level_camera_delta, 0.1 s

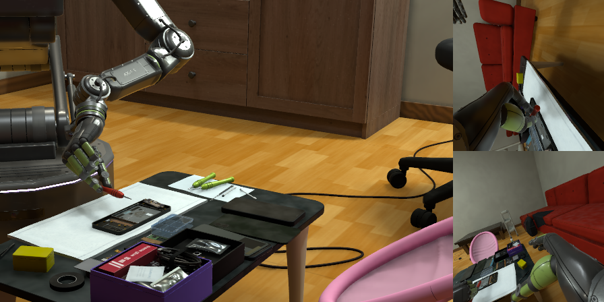R -562 277 1195, 85 50 16, 31 -22 -93, 96, tips 15 -12 123, 21 106 124, 4 106 125, -13 107 122, -28 104 102. L -242 472 1338, 57 71 -42, 60 0 80, 0, tips 14 -32 126, 17 -51 125, 6 -43 68, -10 -41 61, -21 -40 55. Camera 796, 1 28 96, 100 -2 0

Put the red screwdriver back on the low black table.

R500500500 L494499463500498500499t501490497i500505498m500500500r500500500l500500500
